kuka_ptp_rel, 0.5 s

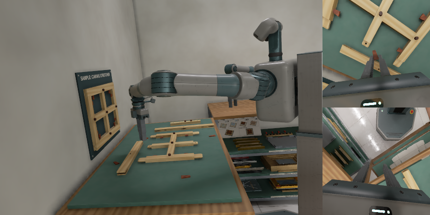R joints 86 57 -73 135 98 -101 -95, 433 -267 974, 0 0 -100, 12 99 0, 52. L joints 111 61 -117 92 -81 82 101, 606 479 939, 0 1 -100, -96 28 0, 19. Torso joints 659. Base. Camera -336 1301 1314, 68 -72 -17, -74 -67 -12

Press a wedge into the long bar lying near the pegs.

R: PTP_REL {A1 0.08, A2 0.01, A3 0.05, A4 0.08, A5 0.10, A6 -0.04, A7 0.09}
L: PTP_REL {A1 -2.52, A2 -16.58, A3 0.39, A4 -4.93, A5 4.10, A6 -3.78, A7 28.80}
L: GRIP(0.0)
